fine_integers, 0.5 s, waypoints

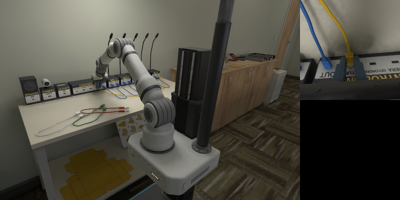R -3 -765 847, 0 -43 -90, 100 0 0, 15. Base. Camera 544 503 1301, -60 -70 -38, -77 64 3
-329,-76512,84674,19818,19722,-4424,1477,0,0,0

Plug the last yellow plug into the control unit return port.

-344,-77479,84613,19736,19662,-4532,0,6,0,-1
